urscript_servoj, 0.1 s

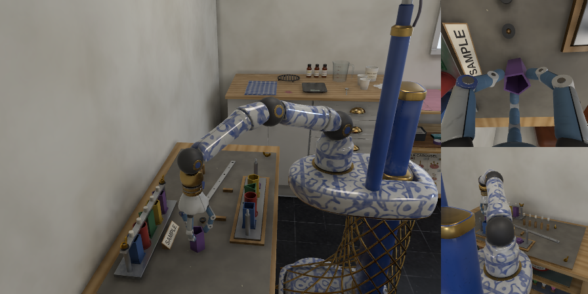R joints -36 63 20 47 -19 73 -96, 520 436 960, 1 0 -100, -84 54 -1, 42, tips 0 -27 146, 26 15 146, -25 15 146. Torso joints 589. Base. Camera 271 1263 1681, 17 -88 -45, -98 -17 -4
servoj([-0.6251, 1.0948, 0.3529, 0.8152, -0.3318, 1.2664, -1.6840])
rq_move(180)
set_thumb([0.000, -0.027, 0.146])
set_index([0.026, 0.015, 0.146])
set_middle([-0.025, 0.015, 0.146])
set_torso([0.589])
set_base([0.000, 0.000, 0.0000])

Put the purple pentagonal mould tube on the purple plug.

rq_move(189)
set_thumb([0.000, -0.025, 0.147])
set_index([0.025, 0.015, 0.146])
set_middle([-0.024, 0.014, 0.146])
